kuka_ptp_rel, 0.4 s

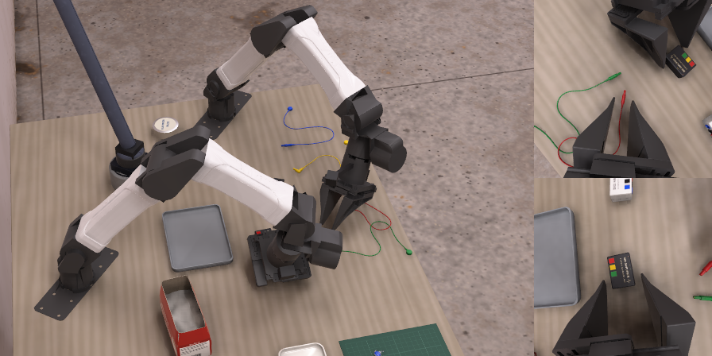R joints 21 42 83 69 62 67, 360 -60 15, -36 36 -86, 75 66 -4, 57. L joints 20 39 83 51 62 101, 453 32 35, -5 -48 -87, -98 18 -4, 26. Camera 908 -1196 1311, -33 67 -66, 90 44 0

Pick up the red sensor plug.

R: PTP_REL {A1 -0.02, A2 0.02, A3 0.00, A4 -0.02, A5 -0.04, A6 -0.09}
L: PTP_REL {A1 0.53, A2 0.96, A3 3.49, A4 -5.48, A5 -0.29, A6 0.52}
